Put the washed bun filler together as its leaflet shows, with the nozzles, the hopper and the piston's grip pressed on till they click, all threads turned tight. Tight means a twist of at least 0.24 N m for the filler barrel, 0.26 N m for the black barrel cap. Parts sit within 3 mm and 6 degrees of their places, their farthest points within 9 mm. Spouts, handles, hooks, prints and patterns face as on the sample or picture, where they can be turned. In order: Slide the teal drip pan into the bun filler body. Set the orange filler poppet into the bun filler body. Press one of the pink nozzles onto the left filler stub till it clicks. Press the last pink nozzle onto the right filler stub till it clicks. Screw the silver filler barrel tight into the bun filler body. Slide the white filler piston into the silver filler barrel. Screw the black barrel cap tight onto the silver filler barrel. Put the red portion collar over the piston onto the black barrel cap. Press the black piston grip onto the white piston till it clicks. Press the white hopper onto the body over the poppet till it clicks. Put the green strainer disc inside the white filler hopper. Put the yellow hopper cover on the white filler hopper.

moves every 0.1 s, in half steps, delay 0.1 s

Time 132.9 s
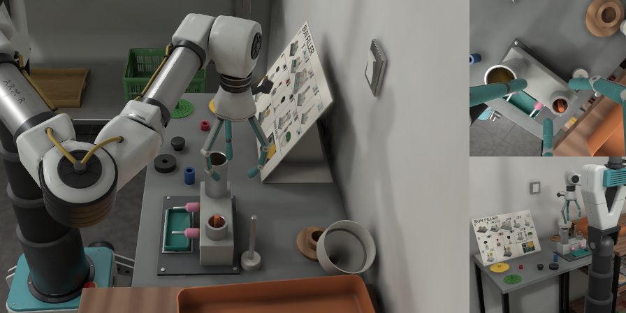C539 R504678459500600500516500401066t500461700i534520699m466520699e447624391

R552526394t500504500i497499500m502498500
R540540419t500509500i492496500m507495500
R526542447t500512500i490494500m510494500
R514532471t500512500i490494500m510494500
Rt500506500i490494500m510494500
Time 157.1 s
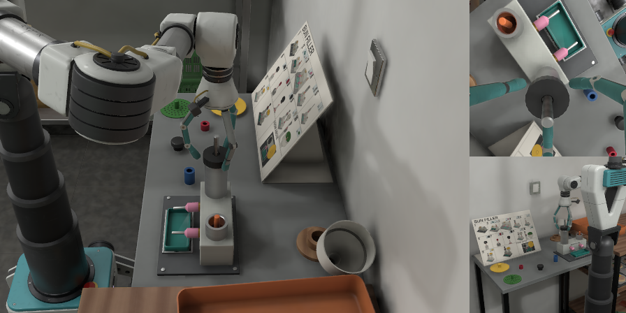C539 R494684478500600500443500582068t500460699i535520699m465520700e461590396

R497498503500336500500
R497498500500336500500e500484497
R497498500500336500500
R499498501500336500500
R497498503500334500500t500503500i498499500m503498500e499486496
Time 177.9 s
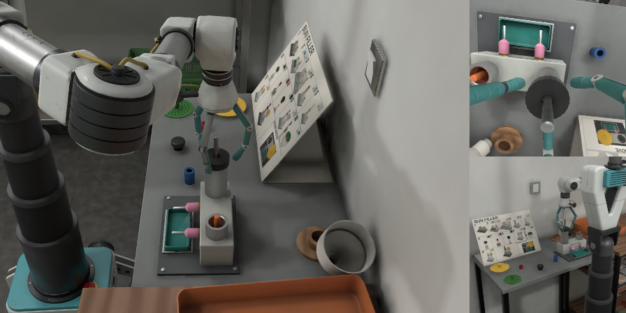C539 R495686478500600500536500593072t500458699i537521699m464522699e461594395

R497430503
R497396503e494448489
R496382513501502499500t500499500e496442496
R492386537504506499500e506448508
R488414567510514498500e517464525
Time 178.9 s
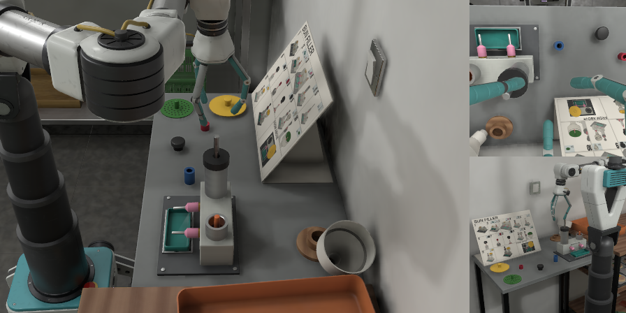C539 R493666496502599510550490586072t500457699i537521699m464522699e466586402

R481572623531538502500e520572539
R482576622531538502500
R482580619531536505500t500504500i496498500m503497500
R482584616531536505500t500510500i491495500m508495500
R482588613531536508500t500512500i490494500m510494500
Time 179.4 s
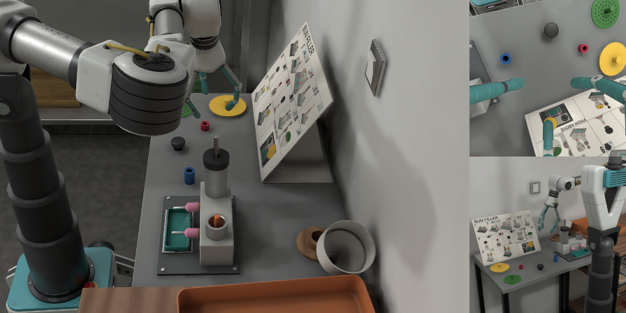C539 R490679521505596528570477567071t500458699i536521699m464521699e471600411

R483590612531536508500t500505499i494497499m506497499
R482592611533536509500t500501500i499500500m501500500
R483594609533534509500t500501500i499500500m501500500
R485596605531532511500t500512498i487492497m514492497e465618544
R486596598528530511500t500501500i500500501m500500501e460614545
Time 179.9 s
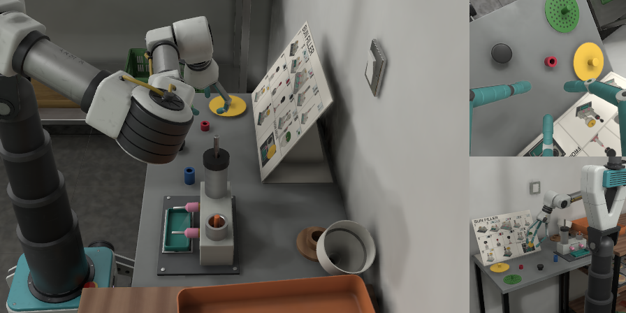C539 R487697544508589545585470543052t500468699i528516699m472517699e470622421

R487592585524526510500t500503500i497498500m503498500e458602543
R488584567518518507500t500495502i506503502m494503502e464582537
R492564548
R496542527507506501500
hold
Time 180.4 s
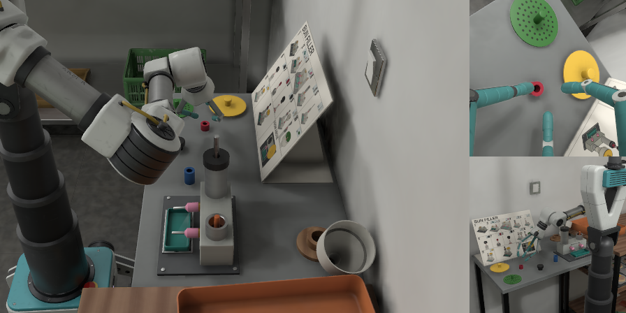C539 R486714560511582556592471525045t500471700i525514699m475514699e463640430

hold
hold
hold
R496516507500498500500
R493534513t500504500i498499500m502499500
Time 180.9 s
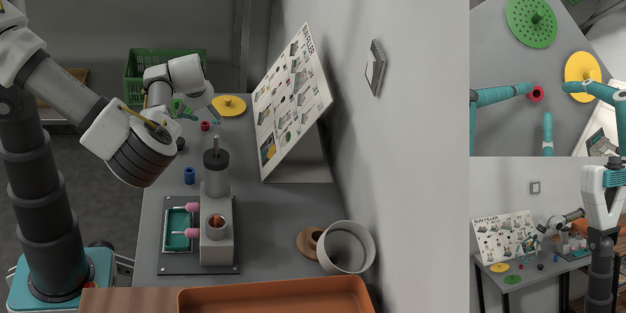C539 R486716562512581558593471523046t500470700i525514699m475515700e462643431

R493548516t500504499i496498499m504498499
R496548518t500507498i492496498m508495498
R499536513t500504500i497498500m503498500
Rt500508501i494497501m506497501
Rt500510501i492495501m508496501
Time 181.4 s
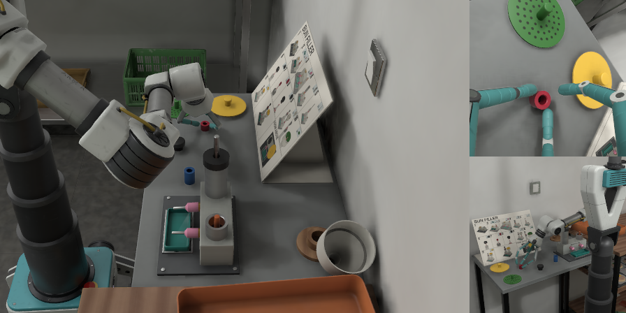C539 R485724564511581558593471524033t500477699i519511698m481511698e460646435

Rt500503499i495497499m505497499
Rt500504497i494496497m508493496
Rm507492496
Rt500509498i494497498m508491497
Rm506492498
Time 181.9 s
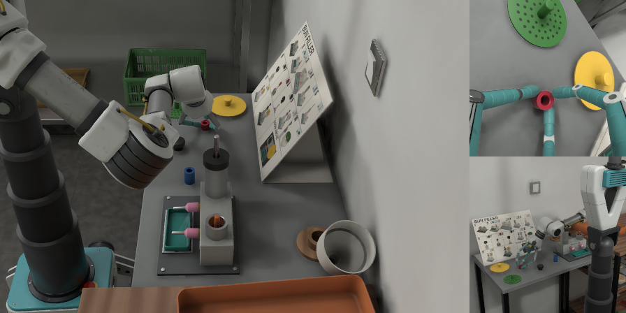C539 R485725564511581558593471524022t500480699i511506697m485511699e460647435

Ri496498500m506491498
Ri498498500
Rt500506499i501500501
Rt500505499i503501501m505491498
Ri502501501
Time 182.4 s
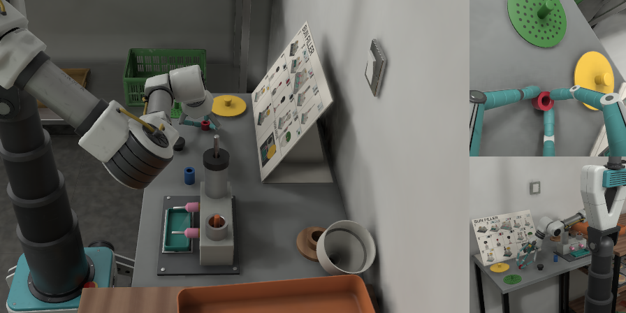C539 R485725564511581558593471524019t500481699i509505697m484511699e460647435

hold
Ri499500500
hold
R499494501
R499472496t500506498i499499499m506491497
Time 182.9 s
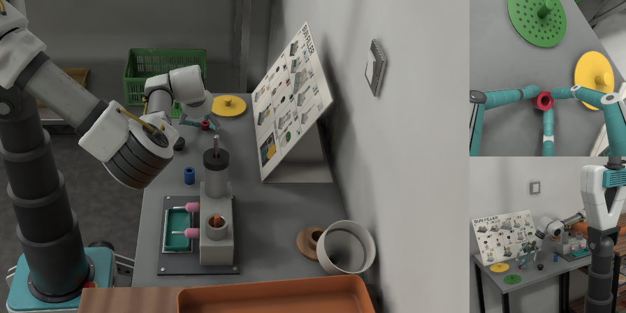C539 R485725564511581558593471524021t500481699i510506698m484511700e460647435

R500446486
R504420465e520450453
R505404441i499499500
R507398418
R508396405t500507498m507490497
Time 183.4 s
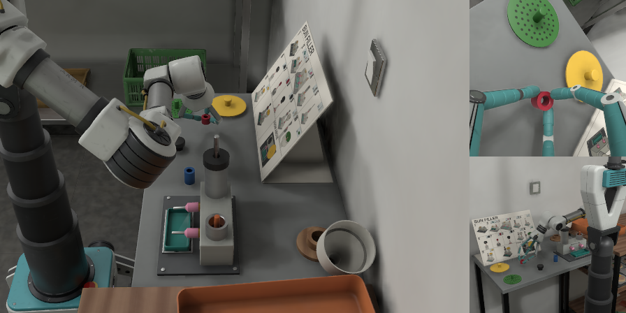C539 R486715560511581558593470523021t500481699i509505697m484511700e462642429

R510398398
R510400395i499499499
R510404392499498501500e484410393
R509406390i498499499e476410396
R511408388e467406396
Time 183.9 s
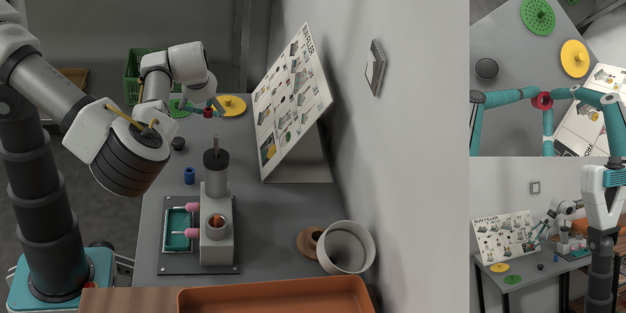C539 R488696540511581558593470523020t500481699i509505697m484510700e461627410

R511410388e456410399
R509410387e446410400
R511412385e436414402
R511414385e431418411
R511416382e421422412
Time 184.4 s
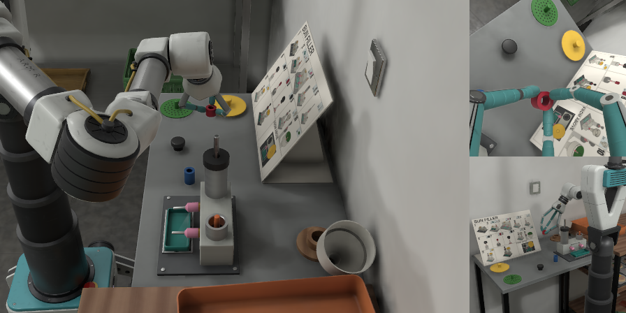C539 R491679518511581558593471524020t500481699i508505697m483510700e453610390

R512420381
R511422380
R511430382
R511440388
R508464405
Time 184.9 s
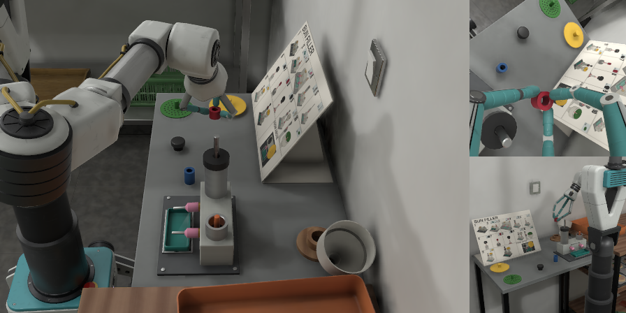C539 R494664494511581558593471524020t500481699i508505697m483510700e437597375

R507484426
R502498455
hold
R498500493
hold
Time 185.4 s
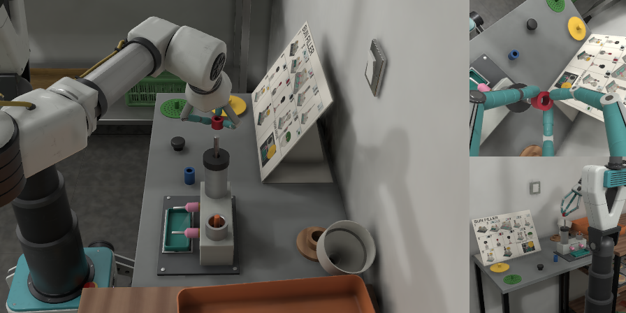C539 R495660480510581558593471524020t500481699i508505697m483510700e427594369

hold
hold
R497508500
R496518499501500499500
R496524499503500500500
R496526499
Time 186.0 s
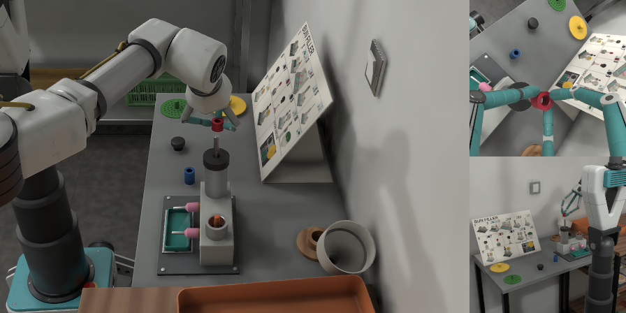C539 R495661479510581558593471524020t500481699i508505697m483510700e427594369

R497522500503500500500
R497518500
R497518500
R496516501
hold
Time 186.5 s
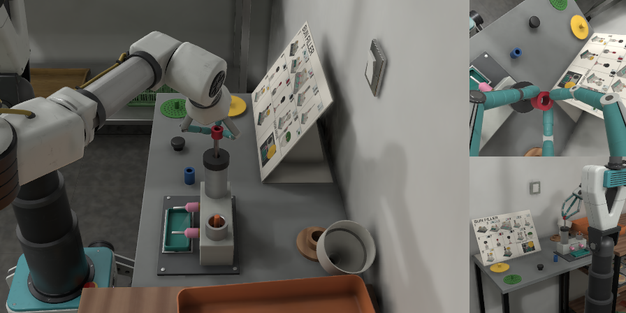C539 R495666479510580559593470524020t500481699i508505697m483510700e426595369

hold
hold
hold
hold
hold
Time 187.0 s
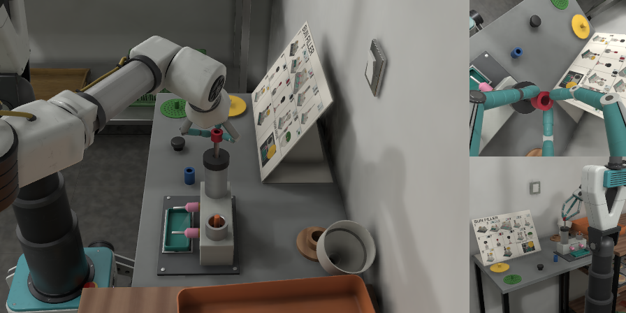C539 R495667479510580559593470524020t500481699i508505697m483510700e426596369

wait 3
R497508503
R496522504
R496538504
R496548504m508490497
R497550503500500497500e503506503
R497546503e501506501
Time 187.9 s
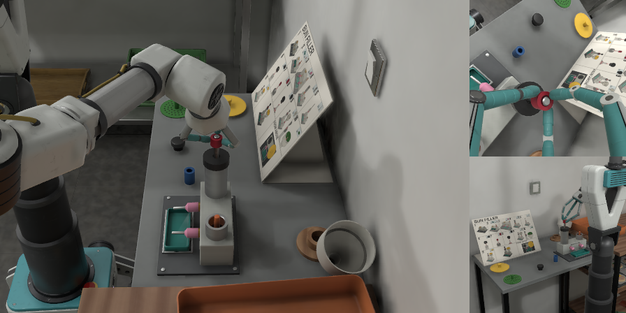C539 R495672479510580559593471524019t500481699i508505697m483510700e426597369

R497538503
R497526503
R497516503
hold
hold
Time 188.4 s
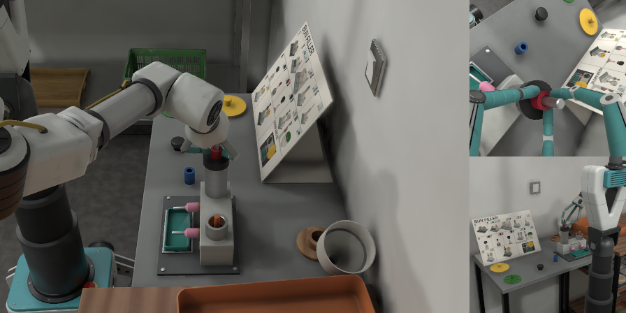C539 R495679479511580559592470524019t500481699i508505697m484510700e427599370

hold
Rt500503499m504495498
R497500503500498500500t500499500i499500500m500499500
Ri501500500m499500500
Rt500498500i502501500m498500500
Rt500498500i503501500m498501500
R497496503t500497500i503502500m497501500
R497470503t500492500i513508502m493503500
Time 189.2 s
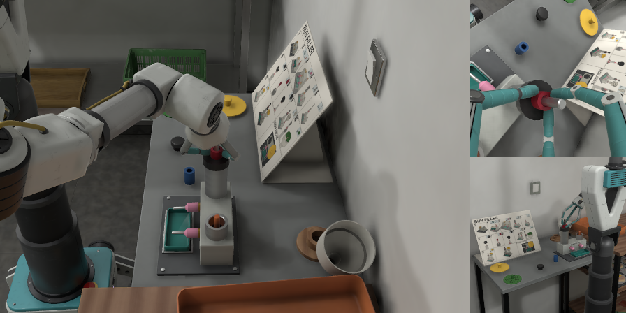C539 R495680479511580559592469524023t500479699i510505697m482512700e427599370

R496438504500502500500t500494500i516510503
R492406517497502500500i512507502
R482396536493502502500i504502501
R469422570486500503500
R456466603477500503500
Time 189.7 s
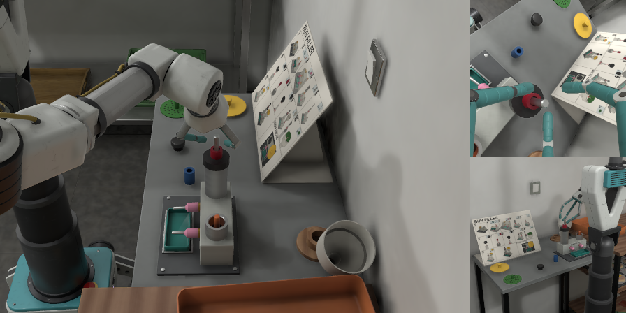C539 R494669481511580559592470524045t500472699i525514699m475515700e427596370

R448512625470500505500
R444542632468500505500e633530595
R446560631468500505500e636536615
R447572627468500505500t500497500i503502500m498501500e631542632
R447580624468502505500t500495500i505503500m496502500e621550645
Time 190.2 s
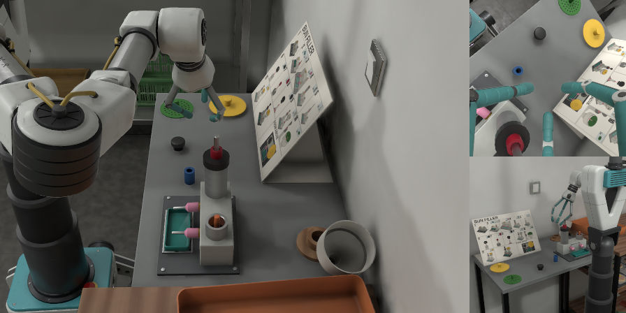C539 R485670501508590543593478529044t500472699i524514699m475515700e449599384

R448586620468502505500e609554658
R451592617468502505500e595552667
R452598613468500505500e578554670
R455604607468500505500e561554673
R456608603469500503500e544554670
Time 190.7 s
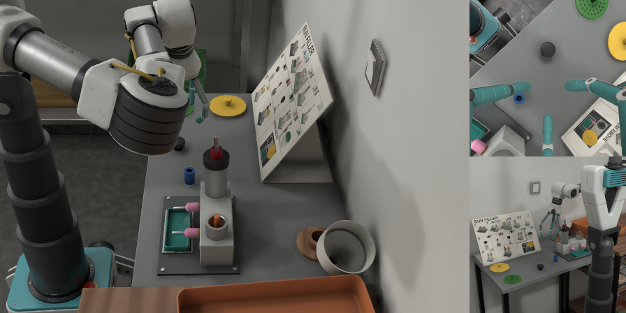C539 R476688522504597522594489532054t500467699i529517699m471517700e472609416

R460612590470500505500
R466612578472500503500
R474602556479500502500
R484586537487500502500
R490556519
